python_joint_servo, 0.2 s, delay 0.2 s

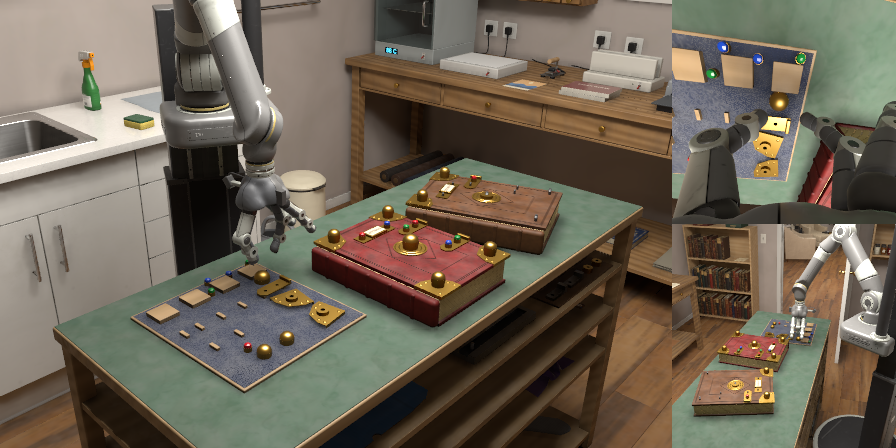R joints 12 35 20 120 -33 34 -107, 514 50 945, 0 0 -100, -57 82 0, 44, tips 0 -35 176, 30 125 157, 0 33 178, -30 124 157. Torso joints 867. Base. Camera 1832 -203 1616, -87 27 -42, 30 95 0
arm.servo_j([0.202, 0.612, 0.357, 2.095, -0.569, 0.586, -1.859])
arm.gripper.move(0.044)
arm.move_thumb(0.000, -0.035, 0.176)
arm.move_index(0.030, 0.125, 0.157)
arm.move_middle(0.000, 0.033, 0.178)
arm.move_ring(-0.030, 0.124, 0.157)
torso.move(0.867)
base.move(0.000, 0.000, 0.000)

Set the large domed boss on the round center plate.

arm.servo_j([0.187, 0.663, 0.324, 2.081, -0.597, 0.543, -1.841])
